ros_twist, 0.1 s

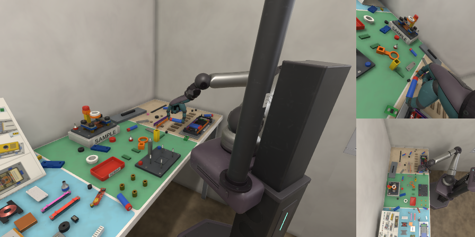R 424 58 104, 0 0 -100, 79 61 0, 41, tips 15 9 124, 14 84 125, 6 45 63, -10 42 56, -22 42 50. Base. Camera -301 518 487, 77 -50 -41, -52 -85 6

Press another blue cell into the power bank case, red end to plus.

twist: {linear: {x: -0.029, y: -0.213, z: -0.052}, angular: {x: -0.03, y: -0.02, z: -0.25}}
gripper: {position: 0.025}
thumb: {thumb_x: 0.000, thumb_y: 0.000, thumb_z: 0.000}
index: {index_x: 0.000, index_y: 0.000, index_z: 0.000}
middle: {middle_x: 0.000, middle_y: 0.000, middle_z: 0.000}
ring: {ring_x: 0.000, ring_y: 0.000, ring_z: 0.000}
little: {little_x: 0.000, little_y: 0.000, little_z: 0.000}
cmd_vel: {linear: {x: 0.000, y: 0.000}, angular: {z: 0.00}}
